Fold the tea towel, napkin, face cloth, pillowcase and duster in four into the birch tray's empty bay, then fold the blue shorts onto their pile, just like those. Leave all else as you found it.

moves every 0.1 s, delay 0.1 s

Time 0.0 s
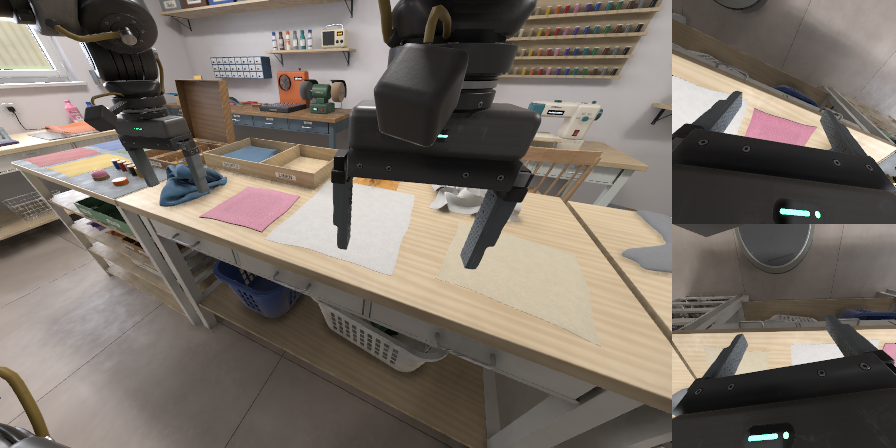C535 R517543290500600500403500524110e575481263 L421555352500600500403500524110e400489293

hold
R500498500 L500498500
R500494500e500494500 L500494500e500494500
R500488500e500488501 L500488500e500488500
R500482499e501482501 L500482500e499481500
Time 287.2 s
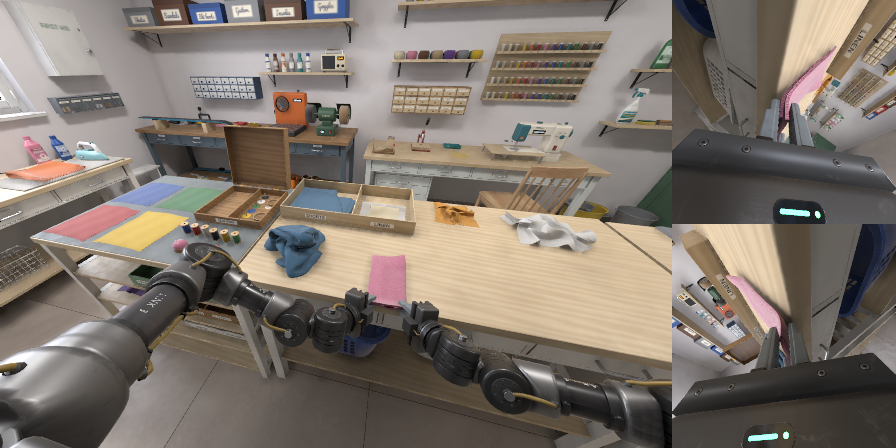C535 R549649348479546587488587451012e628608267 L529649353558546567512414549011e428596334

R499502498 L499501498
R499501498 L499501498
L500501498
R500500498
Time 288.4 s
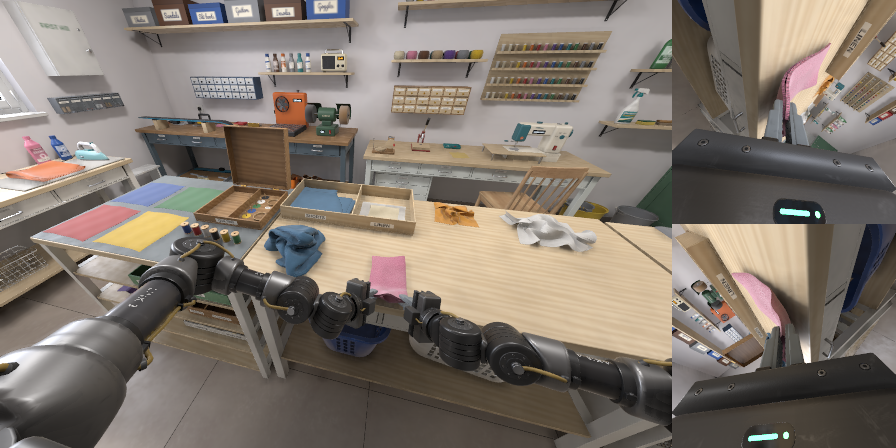C535 R549641350478551583486582445006e630600271 L530641355558552563513418555006e426592335

R503468513488500502500 L500468513489500503500e511467510
R502469515487500502500 L499469514488500503500
R501469515486500502500 L498470515487500504500
R500469514486500502500 L499469514487500504500
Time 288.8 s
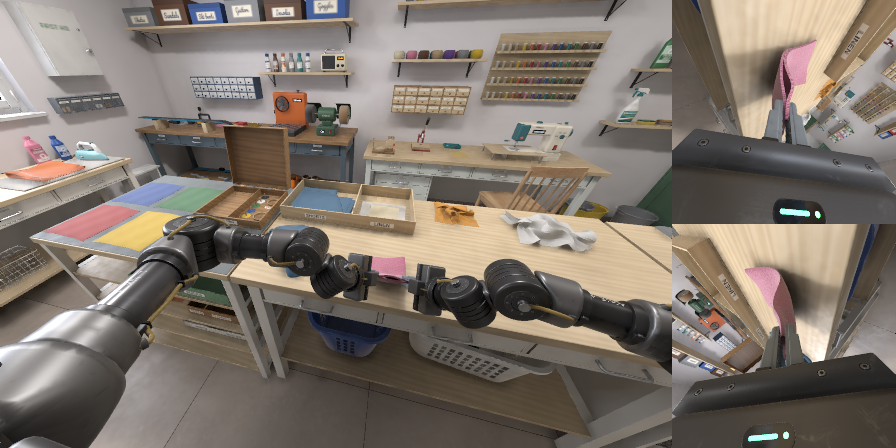C535 R550628356476562574483573433006e628581281 L530627360556562555516427567006e428579339

R501469513487501502500 L500469514487500504500
R501469513487501503500e488462514 L500469514487500504500
R500469514487500503500 L500469514487500503500
R500467515487500503500 L499468515487500503500e511464501
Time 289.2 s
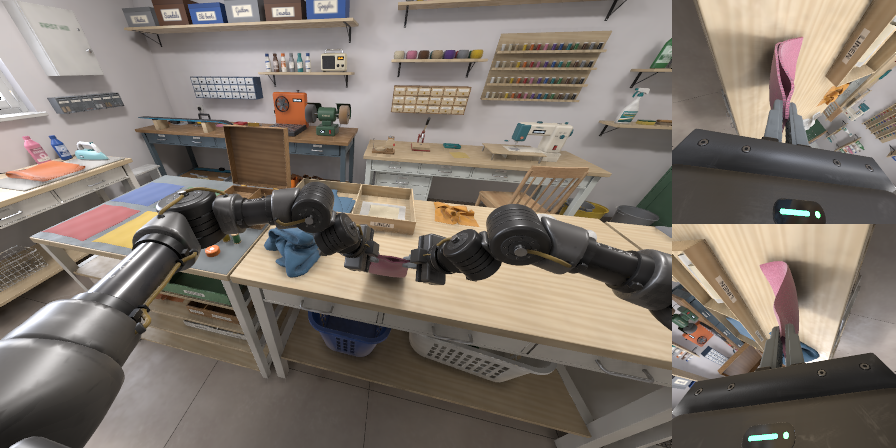C535 R550615361473574562480559422006e623566288 L530615366552574542519441578006e432565340

R499465517487500502500 L499465517487500503500e512460499
R498463518486500502500 L498463518487500504500
R497464517486500503500 L497463517486500504500
R497462517486500503500e468459511 L498462517486500503500
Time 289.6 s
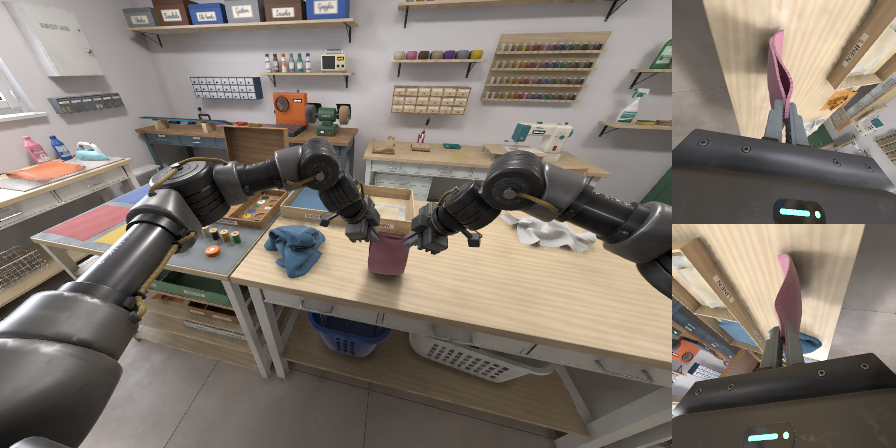C535 R550602368470583548479543412006e616553293 L530602373549583528522457588006e436552340

R498463517486500503500e462453509 L498463517486500503500e527458490
R498463515488500503500e459452507 L497464515488500503500e529455487
R497466511491500502500e461460504 L496464512491500502500e527458485
R497469508493500501500e463467502 L496469507493500502500e525467485
